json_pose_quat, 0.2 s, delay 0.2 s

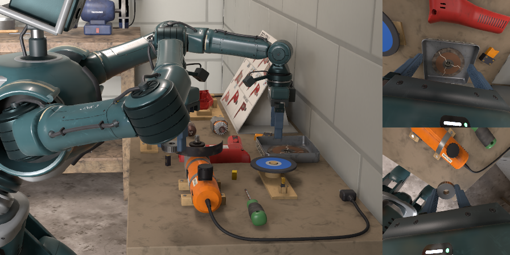R 317 -101 967, 1 0 -100, 82 -57 1, 40. L 598 312 881, -1 0 -100, 6 100 0, 110. Base. Camera 337 -1363 1367, 2 96 -28, 100 -1 1
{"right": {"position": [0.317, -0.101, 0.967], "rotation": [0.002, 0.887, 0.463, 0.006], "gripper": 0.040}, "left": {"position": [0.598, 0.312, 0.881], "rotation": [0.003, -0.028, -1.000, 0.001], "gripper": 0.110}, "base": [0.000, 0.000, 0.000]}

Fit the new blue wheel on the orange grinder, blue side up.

{"right": {"position": [0.317, -0.101, 0.968], "gripper": 0.000}, "left": {"position": [0.583, 0.268, 0.900], "rotation": [0.003, -0.171, -0.985, 0.001]}}
